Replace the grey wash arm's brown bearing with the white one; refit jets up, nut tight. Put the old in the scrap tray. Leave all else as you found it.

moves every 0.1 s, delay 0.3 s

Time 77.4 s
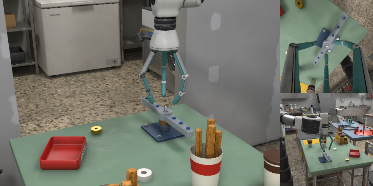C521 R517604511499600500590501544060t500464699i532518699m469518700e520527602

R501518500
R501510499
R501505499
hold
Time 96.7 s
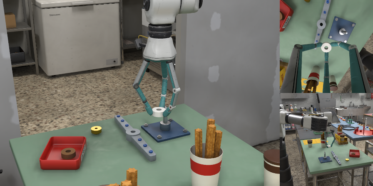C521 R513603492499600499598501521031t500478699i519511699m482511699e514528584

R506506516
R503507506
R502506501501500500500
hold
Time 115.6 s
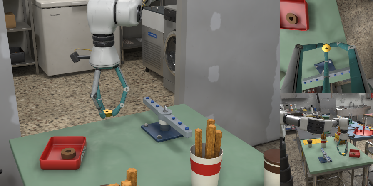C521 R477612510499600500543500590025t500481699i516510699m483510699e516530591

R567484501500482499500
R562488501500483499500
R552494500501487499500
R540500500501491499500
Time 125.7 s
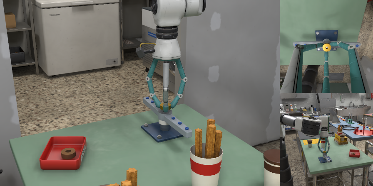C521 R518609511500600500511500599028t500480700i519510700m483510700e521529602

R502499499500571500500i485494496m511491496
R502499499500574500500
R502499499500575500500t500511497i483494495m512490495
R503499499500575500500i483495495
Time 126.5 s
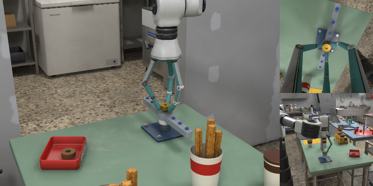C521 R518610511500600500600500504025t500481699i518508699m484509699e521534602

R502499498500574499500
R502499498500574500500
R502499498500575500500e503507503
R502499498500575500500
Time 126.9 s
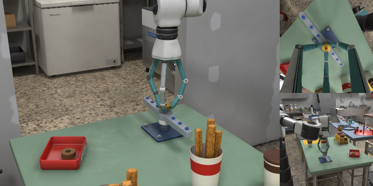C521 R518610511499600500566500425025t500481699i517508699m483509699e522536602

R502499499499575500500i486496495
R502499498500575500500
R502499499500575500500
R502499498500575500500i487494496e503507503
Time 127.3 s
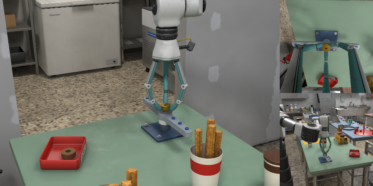C521 R518610511500600500482500402025t500481699i516509699m483508699e522539602

R502498499500575500500
R502498499500575501500t500509497i490494497m513493496
R501499499500575500500t500508498i491495497m511493496
R501499499500575501500t500507498
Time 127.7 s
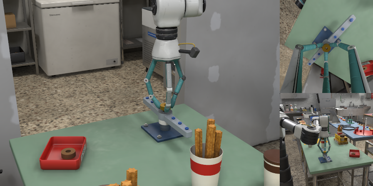C521 R518610511500600500412500452025t500481699i516510699m482509699e523542602

R501499499500575500500m511492496
R501499499500571500500e504508503
R502499499500550500500
hold
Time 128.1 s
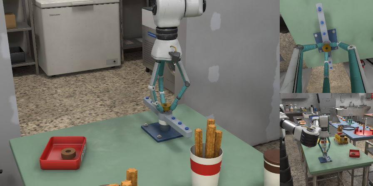C521 R518610511500600500408500539026t500482699i517510700m483510699e524546601

R502499499500508501500i488495496m511492496
Rt500508498m511491496
Rm512491496
R502499500500499500500t500506498i491496497m509493497
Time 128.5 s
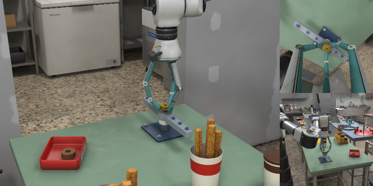C521 R518610511500600500450500587026t500482699i518510700m483510699e525548601

R502499500500496500500t500502499i497499499m503498499
R501499499500491500500t500499500i501500500m499500500
R501499499500478500500t500499500i501501500m499501500
R501499499500464500500t500498500i501501500m498501500
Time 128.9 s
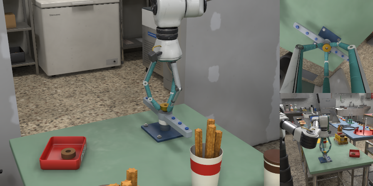C521 R518610511499600500451500587026t500482699i517510700m483510699e525548601

R501498500500448500500t500498500i502501500m498502500
R501498500500436500500t500495500i504502500m496503500
R501498499500429500500t500495500m497502500e498488504
R502499499501426500500
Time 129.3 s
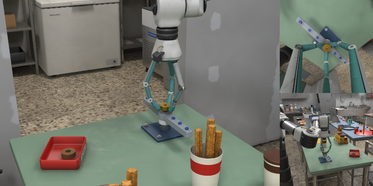C521 R518610511500600500433500574030t500480699i519511700m481511699e525548601

R501499499500426501500
R501499500500425500500
R501499500500425500500e499488504
R501499500501425500500
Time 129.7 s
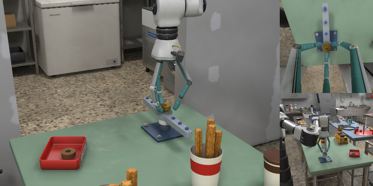C521 R518610511500600500400500504040t500474699i523513700m477513700e524544602

R501499499500425500500
R501499499500425500500
R501499499500426500500
R502499499500426501500e499490502
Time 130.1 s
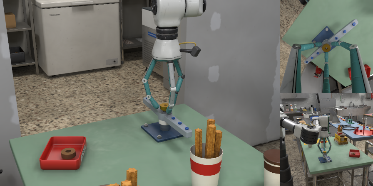C521 R518610511500600500435500424040t500474699i523513700m477513700e523541602

R502499499500425501500
R502499499500425500500
R501499500501425500500
R501499499501425500500
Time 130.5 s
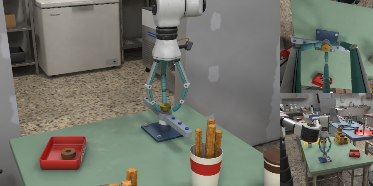C521 R518610511500600500518500402040t500474699i523513700m477513700e522538602

R501499499500425500500e499489502
R501498499500425500500
R501498500500426500500
R501499499500426501500
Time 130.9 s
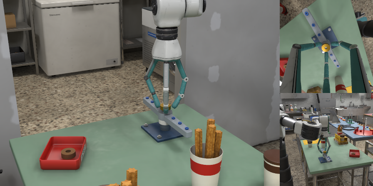C521 R518610511500600500588500453040t500474699i523513700m477513700e522535602

R502499499500425500500
R502499499500425500500
R501499499500425500500e500490503
R501499499500429500500
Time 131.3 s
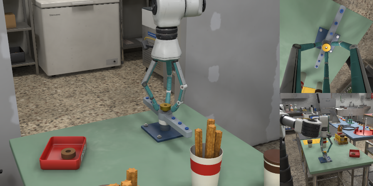C521 R518610511500600500592500539040t500474699i523513700m477513700e521532602

R501499499500450500500
R501498499500474500500
hold
hold
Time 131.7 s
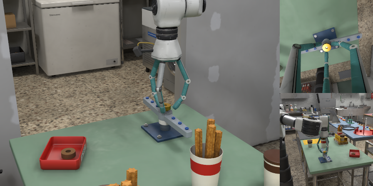C521 R518610511500600500528500596040t500474699i523513700m477513700e520529602

hold
Rt500502501i497498500m502498500
R502499500500501500500t500504501i495497500m504497500
R502500500500502500500t500505500i495497500m504497500
R502499499500503501500t500506500i495497500m504498500
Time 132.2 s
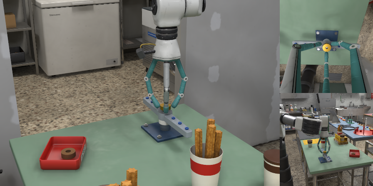C521 R518610511500600500505500600040t500474699i523513700m477513700e520528602

R501499499500505501500t500506500i499499500m504498500
R501499499500509500500t500501500m504498500
R501499499500521500500t500502499i497499499m501500500
R501499500500534500500t500506498i491495497m505497498
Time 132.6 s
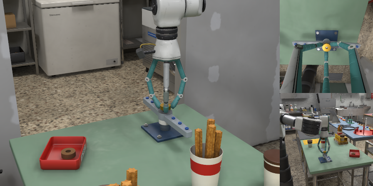C521 R518610511500600500507500600029t500479700i519511700m482510699e520528602

R501499499500551500500t500511497i485493495m510493496
R501499499500563500500t500512497i485493495m511492496
R502499499500571500500t500512496i485493495m511493496e502505503
R502499500500574500500i485492495m512493496
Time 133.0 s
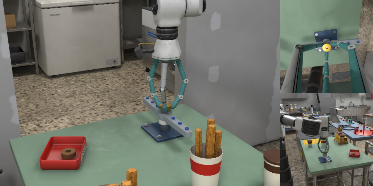C521 R518610511500600500528500596027t500481700i519510700m484510700e520529602

R502499500500575500500t500512496i484491494
R503499500500575500500m513493495
R503499500500575500500
R503499499500574500500i485492495e502506503
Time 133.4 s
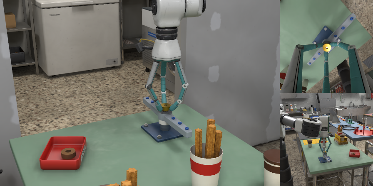C521 R518610511500600500588500547025t500482699i518510700m484509699e521532602

R503499499500574500500
R503499499500575500500
R503499499500575500500
R503499499499575500500
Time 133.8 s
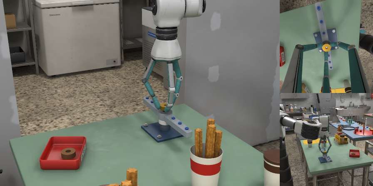C521 R517610511499600500592500460025t500481699i518509699m484508699e522535602

R503499499499575500500e504509503
R503499498499575499500
R503499498500575499500
R503499498500574499500e503508502
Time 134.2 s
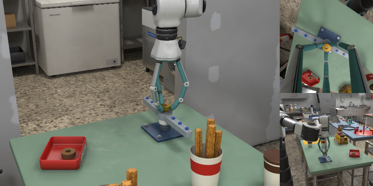C521 R517610511499600500527501404025t500481699i517510699m484508699e522538602

R503499497500574500500
R503499497499575500500
R502499497500575500500i486490495m515494495
R502499498500575500500e504509504
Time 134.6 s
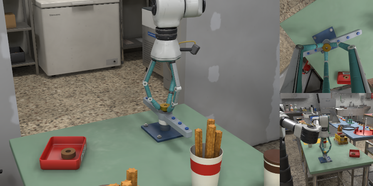C521 R518610511500600500441500419025t500482699i517510699m483508699e523541602

R502499497500575500500
R502498498500575501500
R501499498500575501500
R501499498500570501500e504508503
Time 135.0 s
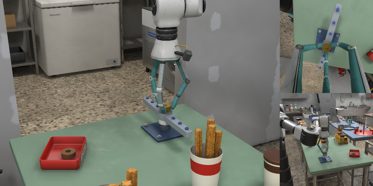C521 R518610511500600500400500495025t500482699i517510699m484509699e524544601

R501499498500550500500
hold
hold
hold
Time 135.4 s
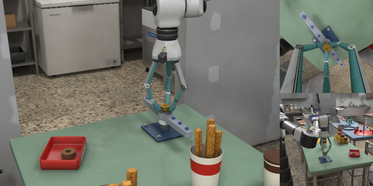C521 R518610511500600500433500574025t500482699i518510700m484509699e525548601

hold
R501499499500496501500t500509498i489493497m511494497
R501499499500491501500t500503499i496497499m504498499
R501499499500478500500t500499500i501500500m499500500
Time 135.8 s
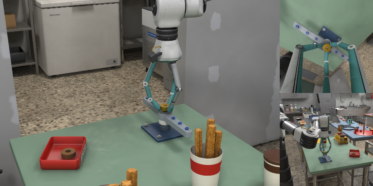C521 R518610511500600500451500587025t500482699i518510700m484510699e525548601

R501499499500465500500t500498500i501500500m499501500
R501499499500448500500t500498500i502500500m499502500
R501499500500436500500t500497500i502501500m500502500
R501498500500428500500t500495500i505502499m498503499e499489505
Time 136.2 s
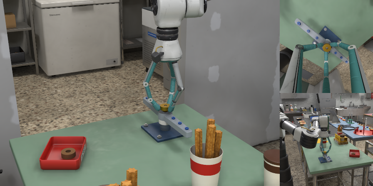C521 R518610511500600500438500579028t500481699i519511700m482509699e525548601

R501499499500426500500t500495500i503502499m497502499
R501499499500425500500i502501500m497502500
R501499500500425500500e499489504
R501499500500425500500t500499500
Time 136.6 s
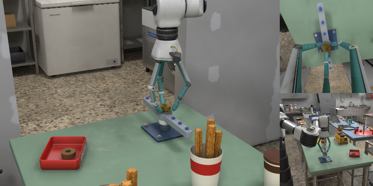C521 R518610511500600500401500515036t500476699i522513700m480512699e524546601

R501499500501426500500
R502499499501426500500e498489503
R502499499500425500500
R501498499500425500500
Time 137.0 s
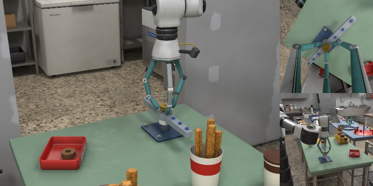C521 R518610511500600500427500432040t500474699i523514700m478513699e523542602

R501499500500425500500
R501499499500425501500e499490502
R502499499500425500500
R502499499500425501500
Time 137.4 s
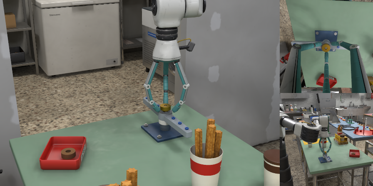C521 R518610511500600500507500400040t500473699i523514700m478513699e522539602

R501499499500426500500
R501499499500426500500
R501498499500425500500e499489502
R502499499500425501500
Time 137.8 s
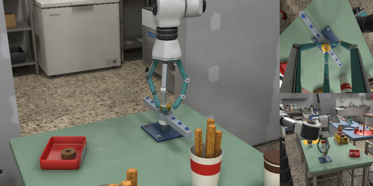C521 R518610511500600500582500443040t500473699i523514700m478513699e522535602

R502499499500425501500
R501499499500425501500
R501499500501425500500
R501499500501425500500e499490501
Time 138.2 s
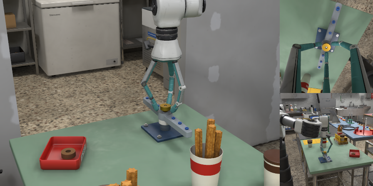C521 R518610511500600500596500529040t500473699i523514700m478513699e521532602

R502499499500430500500
R501499499500450500500
hold
hold
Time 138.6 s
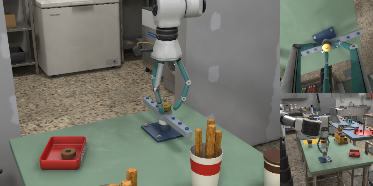C521 R518610511500600501537500593040t500473699i523514700m478513699e520530602

hold
hold
Rt500502500i497498500m502498500
Rt500504500i495497500m504497500
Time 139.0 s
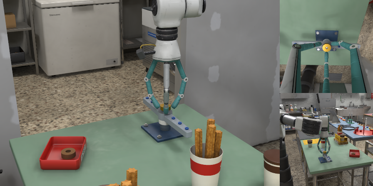C521 R518610511500600500505500600040t500473699i523514700m478513699e520528601

R502499499500501500500t500504500i495497500
R502499499500503500500t500504500i495497500m504498500
R502499499500505500500t500504500i499499499m504498500
R501499499500510500500t500504500i499500499m504498500
R501499499500521500500t500504500m499500500
R501499500500534500500t500501500i497499500m502499500
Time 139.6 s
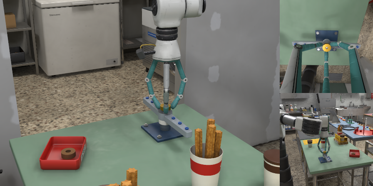C521 R518610511500600500507500600031t500478699i519511700m482511699e520528601

R501499500500550501500t500504499i492496498m507495498
R501499500500563501500t500507497i488494496m511494496
R501499500500571500500t500507498i491496497m508496497e503506504
R501499500500574500500t500508498i490495497m509496497
